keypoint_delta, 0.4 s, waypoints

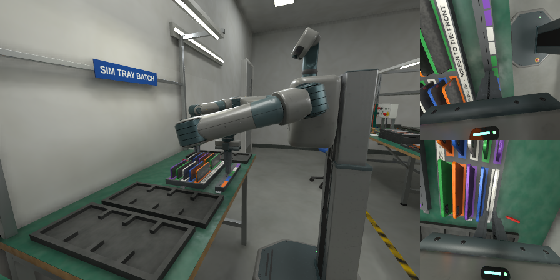R -92 294 1197, 0 100 0, -93 0 36, 14. L 89 351 955, 0 100 0, 93 0 -36, 2. Base. Camera 1193, 0 19 98, 100 2 0

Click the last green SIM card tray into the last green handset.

R487503504501501502501501502 L499475501495501501503501498 B500499500
